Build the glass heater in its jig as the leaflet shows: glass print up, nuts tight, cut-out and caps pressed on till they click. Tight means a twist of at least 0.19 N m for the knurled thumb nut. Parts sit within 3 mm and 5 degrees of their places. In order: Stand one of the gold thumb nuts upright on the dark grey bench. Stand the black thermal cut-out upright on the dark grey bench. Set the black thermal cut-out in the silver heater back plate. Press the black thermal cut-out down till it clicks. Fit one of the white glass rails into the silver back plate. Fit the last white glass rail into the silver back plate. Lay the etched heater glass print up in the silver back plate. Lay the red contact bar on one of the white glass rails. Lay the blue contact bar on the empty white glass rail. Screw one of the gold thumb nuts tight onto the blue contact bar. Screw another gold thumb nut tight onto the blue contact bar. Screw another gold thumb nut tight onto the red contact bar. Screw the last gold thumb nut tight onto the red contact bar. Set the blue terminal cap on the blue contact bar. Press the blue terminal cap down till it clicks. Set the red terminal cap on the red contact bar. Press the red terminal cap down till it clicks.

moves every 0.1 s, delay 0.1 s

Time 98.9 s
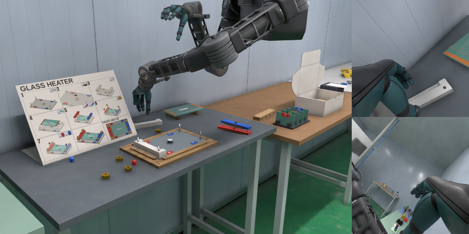C519 R499533603468571437468429437096t515488623i521606624m504606625r487607622e553585695 L465625628501600500547500412047t515484625i524422625m506422625r490460566e537548548

L500508500
hold
L500500499500500500500
hold
L501503502
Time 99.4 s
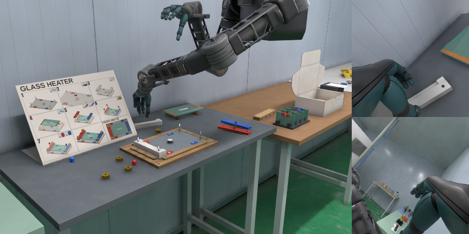C519 R499533602468570437468429437096t515488623i521606624m504606625r487607622e553585695 L465627628501600500545500411047t515484625i524422625m506422625r490460566e537549549

L503510506500501501500
L505518508
L504524507
L502524503
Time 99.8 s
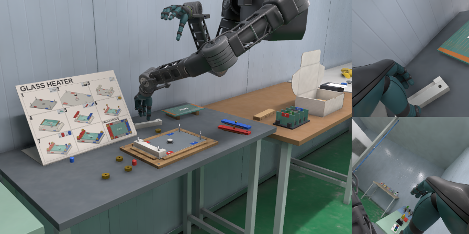C519 R499533602468571437468429437096t515488623i521606624m504606625r487607622e553585695 L466632630500600500544500410047t515484625i524422625m506422625r490460566e538551551

L501521501
L500515500
hold
hold
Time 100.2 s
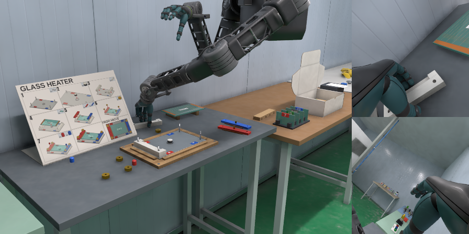C519 R499533602468571437468429437096t515488623i521606624m504606625r487607622e553585695 L466640630500600500544500410047t515484625i524422625m506422625r490460566e539555556

hold
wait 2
Lt500495500i500505500m500505500
hold
Lt500495500i500505500m500505500
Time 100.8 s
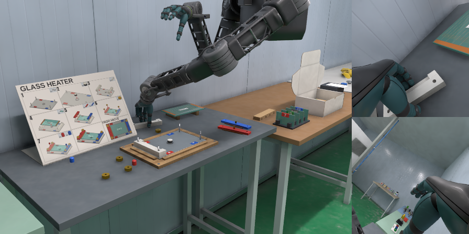C519 R499533602468571437468429437096t515488623i521606624m504606625r487607622e553585695 L466640630500600500544500410042t515482625i524425625m506424626r490460566e539555557

Lt500496500i500505500m500505500
Lt500495500i500505500m500505500
Lt500495500i500505500m500505500
Lt500500499i500501500m500506500
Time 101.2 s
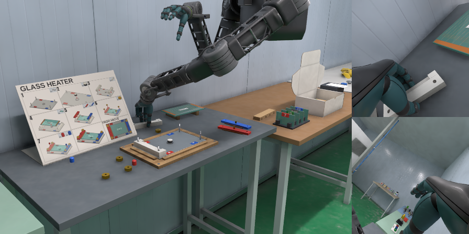C519 R499533602468571437468429437096t515488623i521606624m504606625r487607622e553585695 L466640630500600500544500410032t515477625i524430626m506430626r490460566e539555557

Lt500494499i499503500m500503499
Lt501485496i499506498m500505497r500500498
Lt502477494i499510497m500508496r500500497
Lt502477493i499510497m499509496r500500497
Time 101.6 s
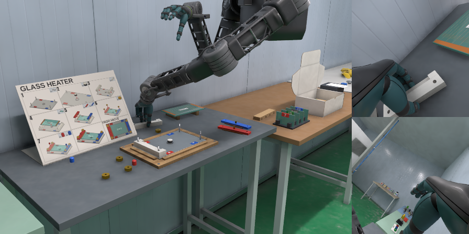C519 R499533602468571437468429437096t515488623i521606624m504606625r487607622e553585695 L466640630500600500544500410029t515476624i524432625m507431625r490460565e539555557

Lt502478494m499510497r500500497
Li498511497r500500497
L500497500r500500497e497496497
L500493500r500500497
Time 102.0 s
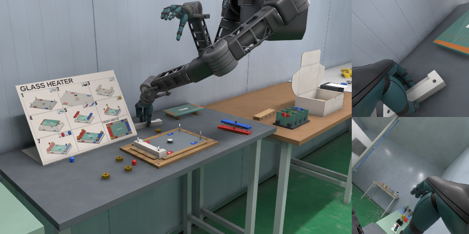C519 R499533602468571437468429437096t515488623i521606624m504606625r487607622e553585695 L466640630500600500544500410029t515475624i524432625m506432625r490460561e539555557

L499486499500499500500
L501479500500497500500r500499498
L504468496500489500500e504491473
L509460491500481500500e509493464
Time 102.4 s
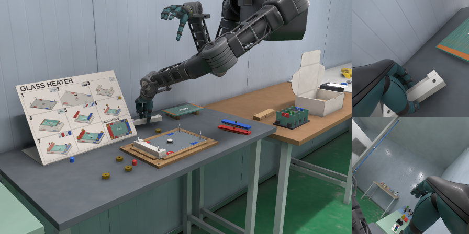C519 R499533602468570437468429437096t515488623i521606624m504606625r487607622e553585695 L466633630499600500547500412028t515475624i523432625m506432625r490459558e538552553

L518463484500474499500t501479494r500499498e522505461
L526472478500469499500e536521465
L532480473500464500500e544529471
L537487466500457500500
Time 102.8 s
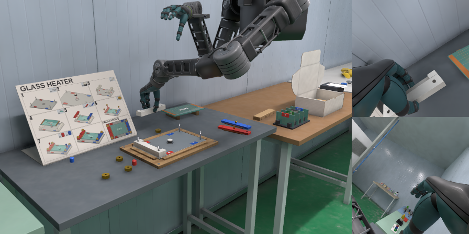C519 R498533602468570437468429437096t515488623i521606624m504606625r487607622e553585695 L475620623500600500576500436028t515475624i523432625m506432625r490458556e546554538

L541493461500450500500
L545498458499446500500
L547500458499445500500
L548501457499447500500e538519500
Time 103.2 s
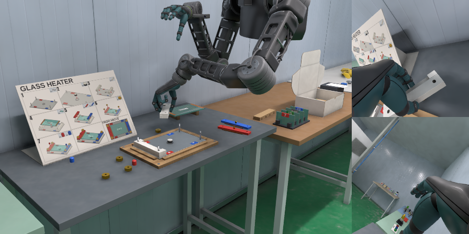C519 R499533602468571437468429437096t515488623i521606624m504606625r487607622e553585695 L494617604500600500600500510028t515475624i523432625m506432625r490458556e570568530

L548503457499451500500e535515499
L543508462499461500500e531510497
L536512469499472499500
L522516481499484499500
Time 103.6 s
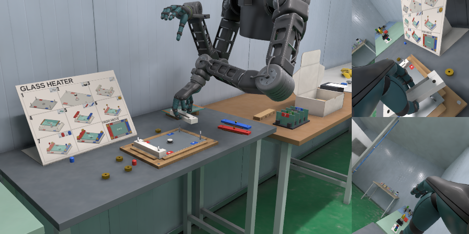C519 R499533602468571437468429437096t515488623i521606624m504606625r487607622e553585695 L511619588499600500579501562028t515475624i523432625m506432625r490458556e583572528

L510517491499492499500
L502512499
hold
L500500500
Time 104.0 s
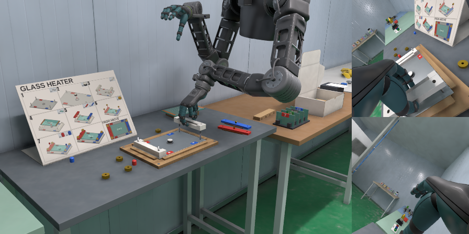C519 R499533602468571437468429437096t515488623i521606624m504606625r487607622e553585695 L513623586499600500574501567028t515475624i523432625m506432625r490458556e586573528

hold
L500500500
L499502500
L498505500499499500500
L498507500
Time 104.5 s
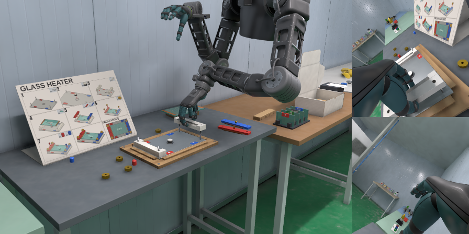C519 R499533602468571437468429437096t515488623i521606624m504606625r487607622e553585695 L513624586500600499574501567028t515475624i523432625m506432625r490458556e586573529

L499507500
L500507499
L501506499
L500504500
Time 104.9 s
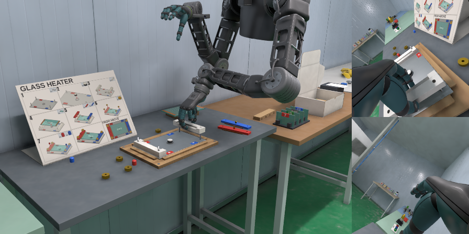C519 R499533602468571437468429437096t515488623i521606624m504606625r487607622e553585695 L512627586500600499573501568028t515475624i523432625m506432625r490458556e586574530

hold
L500500500
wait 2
L500504500
L500510500500500501500
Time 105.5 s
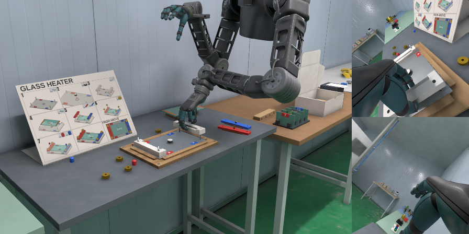C519 R499533602468571437468429437096t515488623i521606624m504606625r487607622e553585695 L513628586500600499573501568028t515475624i523432625m506432625r490458556e586574530

L500514500
L501515500
L500513500
L500510500
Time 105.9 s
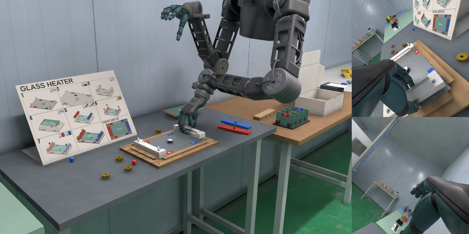C519 R499533602468571437468429437096t515488623i521606624m504606625r487607622e553585695 L513633586499600499573502568028t515475624i523432625m506432625r490458556e587575531

L500506500
L500502500
hold
hold
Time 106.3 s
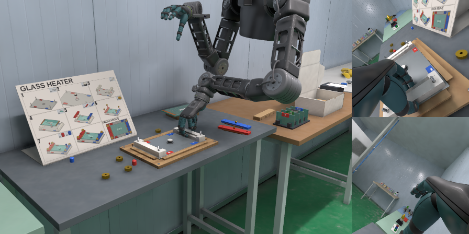C519 R498533602468570437468429437096t515488623i521606624m504606625r487607622e553585695 L512635586499600499573502568028t514475624i523432625m506431625r490458556e587575531

Lt501489498i500505499m500506498r500499500
Lt500501500i500501500m500501500r500500499
Lt500502500i500498500m500498500r500501500
Lt500504500i500496500m500496500r500501500
Lt500508500i500491500m500491500r500501503
Lt500509500r500501505
Lt501509500r500501507
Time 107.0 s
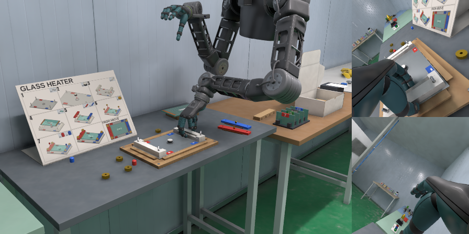C519 R498533602468571437468429437096t515488623i521606624m504606625r487607622e553585695 L512635586499600499573502568037t514479624i524427625m506427626r490459556e587575531

Li500499500m500499500r500501506
Lt501505500r500500505
Lr500500503
L500496501r500500502e497498498
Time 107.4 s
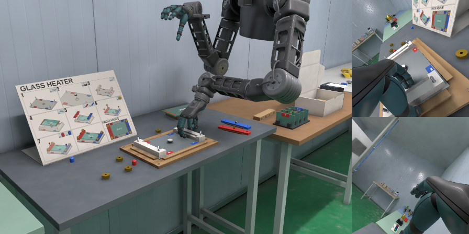C519 R498533602468570437468429437096t515488623i521606624m504606625r487607622e553585695 L512635586499600499573502568049t515486624i524422625m506422626r490460564e588575531

L500487501t500499501e496496496
L499473501500502500500t500497501e496494493
L499462504500508500500t500496500e495492489
L500458517500517499500e491491490
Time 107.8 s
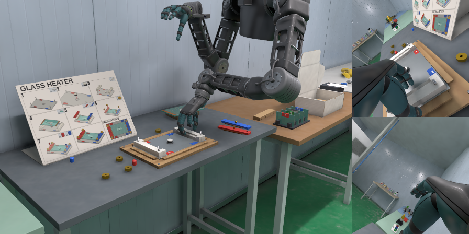C519 R498533602468570437468429437096t515488623i521606624m504606625r487607622e553585695 L513630586499600499574502567050t515487625i524422625m506422626r490460566e586574530

L499459537501527499500e483493496
L499469554501535499500e478496504
L498484564501539499500e475499511
L499496564501536500500e475501517
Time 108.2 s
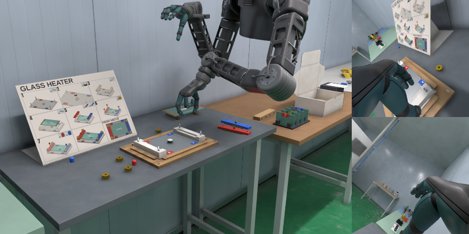C519 R498533602468571437468429437096t515488623i521606624m504606625r487607622e553585695 L512615599499600500592501538047t516484624i524422625m506422626r490460566e580571528

L499504558501529500500e478503520
L499508544501520499500e484504518
L499510528501512499500e491503513
L500509514501506500500e497502506
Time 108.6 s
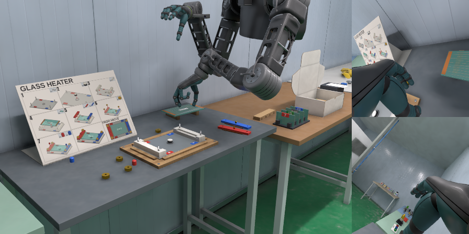C519 R499533603468571437468429437096t515488623i521606624m504606625r487607622e553585695 L512615623500600500600500497047t516484624i524422625m506422626r490460566e571572536

hold
hold
hold
hold
hold
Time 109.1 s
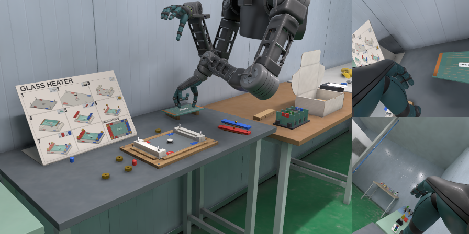C519 R499533602468571437468429437096t515488623i521606624m504606625r487607622e553585695 L512617626500600501600500491047t516484624i524422625m506422626r490460566e570573537

Lt499506501i500492500m500497500r500500501
Lt499523500i500474496m500483498r499500513
Lt500540491i498461489m499469494r497475542
Lt499542483i497463485m498456485r496438546
Lt498529483i498473486r498412521
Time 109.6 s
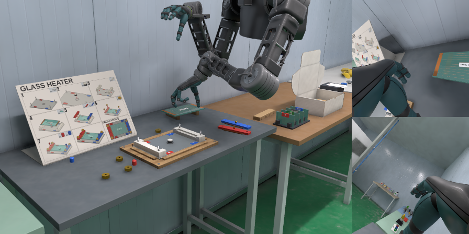C519 R499533602468571437468429437096t515488623i521606624m504606625r487607622e553585695 L512617626500600501600500492096t515515621i523390619m506398622r488451597e570573537

Lt500514489i499486491
Lt501505495m499492495
Lr501491494
L500499501t501497503i500506505m500504504r500504504
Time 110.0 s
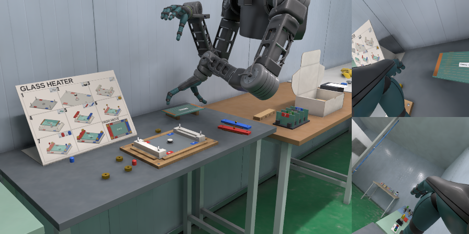C519 R499533602468571437468429437096t515488623i521606624m504606625r487607622e553585695 L512617626500600501600500492096t515536607i521371607m504371610r487371606e570573537

L500496506500502500500t500489509i500511509m500510508r500510508
L499492513501505500500t500494505i500501500m500501500r500506505
L499491526501511501500t500492505i500503501m500502500r500504503
L499493537502517502500t501500500i500504503m500504503r500502502
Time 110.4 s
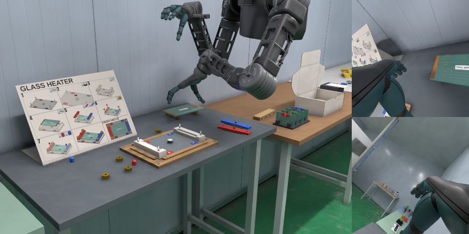C519 R499533602468571437468429437096t515488623i521606624m504606625r487607622e553585695 L512615630500600502599500487096t515528613i521377612m504376613r487378612e569573539

L500496550503526503500t500500501i500502503m500504504e478496517
L499500556503532503500t500501500i500502503m500504504e473492519
L499507557503535504500t500498501i500502501e472491521
L499515554503534505500t500499500m500501500e475491522
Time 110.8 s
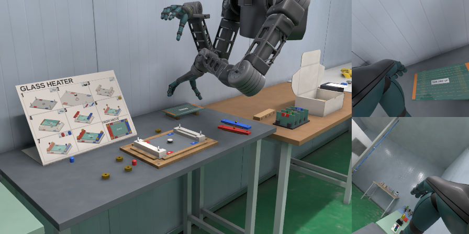C519 R499533602468570437468429437096t515488623i521606624m504606625r487607622e553585695 L512614650497600505587505451096t515527615i521379615m504380617r487380614e561571546

L500524541502528504500t500492503i500507503m500504501
L499529527502520503500t500499500i500501500m500501500
L500527513502512502500t500493503i500503501m500502501
L501520505501507501500t500503499i500497499m500498500
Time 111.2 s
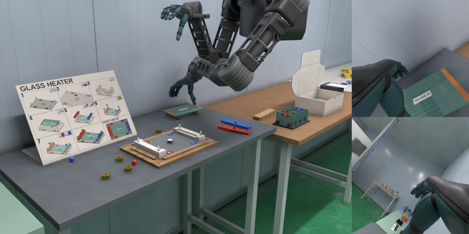C519 R498533602468571437468429437096t515488623i521606624m504606625r487607622e553585695 L511623666494599509564511424096t515523616i521384617m504383618r487380614e553568554

L500510501
hold
hold
hold
L502507503
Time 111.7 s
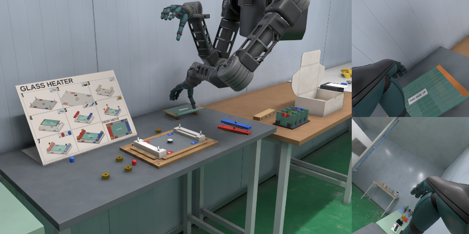C519 R499533602468571437468429437096t515488623i521606624m504606625r487607622e553585695 L511627666494599510561511421096t515525616i521382616m504381618r487380614e553569555

L503514507500501501500
L504521508
L502523505
L501522501
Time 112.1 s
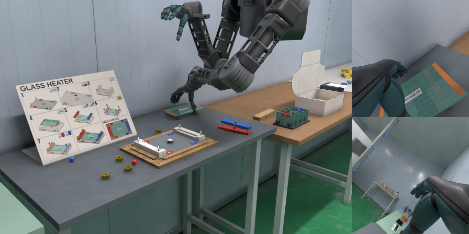C519 R499533602468571437468429437096t515488623i521606624m504606625r487607622e553585695 L512634669493599510560512421096t515525616i521382616m504381618r487380614e555571558

L500518500
L500511500
hold
hold
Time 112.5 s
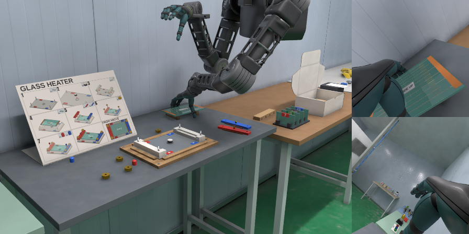C519 R499533602468571437468429437096t515488623i521606624m504606625r487607622e553585695 L512639669493599510560512421096t515525616i521382616m504381618r487380614e556573560

hold
Lt500495503i500505503m500506503r500506504
hold
Li500504503m500505503r500506504
Lm500504503r500506503
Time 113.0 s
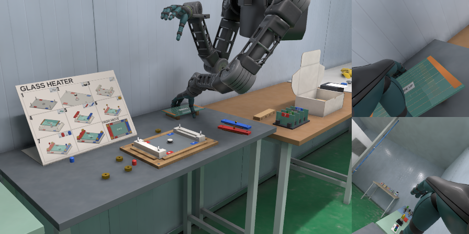C519 R499533602468571437468429437096t515488623i521606624m504606625r487607622e553585695 L513639669493599510560512421096t515521618i521385619m504386621r487385617e556573560

Lt500498501i500499499m500504503r500506503
Lm500505503r500505503
Lt500498501m500505502r500499500
Lt500496503m500505502r500499499
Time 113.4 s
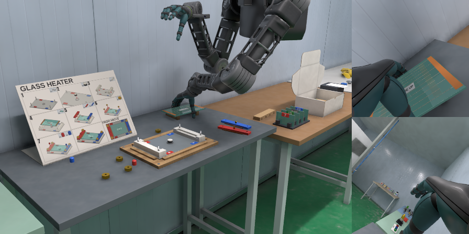C519 R498533602468571437468429437096t515488623i521606624m504606625r487607622e553585695 L512639669493599510560512421096t515519619i521385618m504391624r487390621e556573560

Li500499500m500505501
Lt500496502i500499499m500499500
Lt500482504i500507503m500505501r500502501
Lt500464504i499517505m500512501r500505501
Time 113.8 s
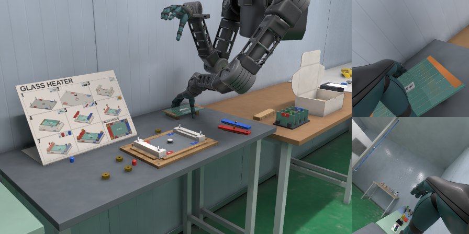C519 R499533602468571437468429437096t515488623i521606624m504606625r487607622e553585695 L513639669493599510560512421096t515517621i521384618m504392625r487389619e556573560

Lt501453501i499524506m500519501r500508502
Li499523505m501519501r501510503
Lm501519501r501508502
Lt499464500
Li500521505r501509502
Lr501508502
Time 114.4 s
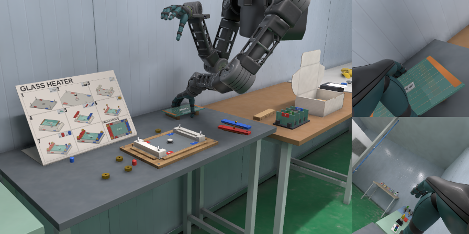C519 R498533602468571437468429437096t515488623i521606624m504606625r487607622e553585695 L512639669493599509560511421096t516504623i520389619m504394625r487391619e556572560

hold
L501499500
L501497500t497464500
L500494500
L499490501e496496497
L499486501
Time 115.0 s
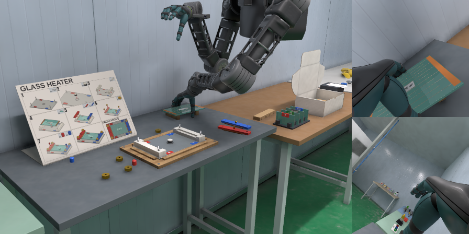C519 R499533602468571437468429437096t515488623i521606624m504606625r487607622e553585695 L513638669493599509560512421096t517505624i521387619m503392624r487389619e556572559

L500482500t495463499m501521502
L499474497
L498464492500499500500
L495460478499499499500
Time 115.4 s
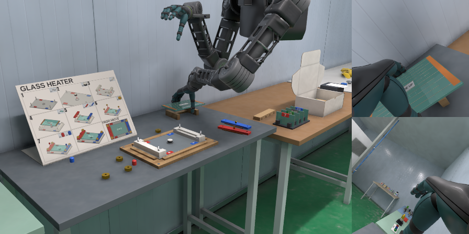C519 R499533602468571437468429437096t515488623i521606624m504606625r487607622e553585695 L513630668493599510560512421096t516505624i521386618m503392625r487388619e553569556

L493464460499499499500e493480461
L491475444498499499500t495465499i501524506m501522502e499477451
L490486436498498498500e507476448
L489494434498498498500e512476449
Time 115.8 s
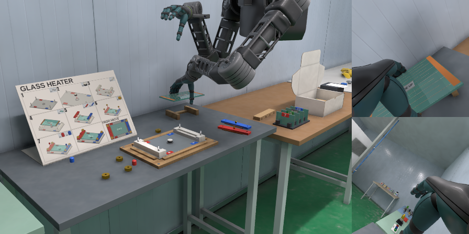C519 R498533602468570437468429437096t515488623i521606624m504606625r487607622e553585695 L510617651494600508562510422096t516504624i521386618m503392625r487388619e553561538

L489498433498498498500e515474451
L489499433498498498500e517473455
L489499433498498498500t495465499r501512504e519471459
L489499433497498498500e520471463
